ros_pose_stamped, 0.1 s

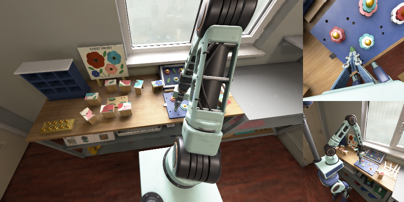R 414 -122 56, 0 0 -100, -43 -90 0, 0. Base. Head -8 54. Camera -8 125 740, 58 -8 -81, -14 -99 0
pose: {position: {x: 0.4145, y: -0.1216, z: 0.0558}, orientation: {x: -0.975, y: 0.222, z: -0.001, w: 0.001}}
gripper: {position: 0.0000}
base: {forward: 0.0000, left: 0.0000, turn_left: 0.000}
head: {pan: -0.136, tilt: 0.943}

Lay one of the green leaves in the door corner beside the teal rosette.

pose: {position: {x: 0.4145, y: -0.1216, z: 0.0518}, orientation: {x: -0.975, y: 0.221, z: -0.001, w: 0.001}}
base: {forward: 0.0000, left: 0.0001, turn_left: 0.000}
